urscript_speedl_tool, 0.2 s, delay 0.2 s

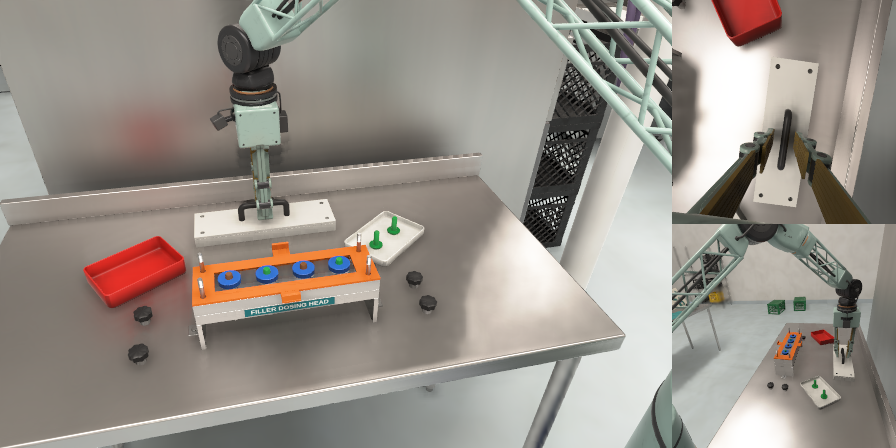R -153 592 928, 0 100 0, -22 0 98, 39. Base. Camera 1505, 1 57 82, 100 -1 0

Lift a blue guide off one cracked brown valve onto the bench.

speedl(in_tool([-0.001, -0.012, -0.138, 0.00, 0.00, 0.00]), a=5)
rq_move(182)
set_base([0.000, 0.000, 0.00])
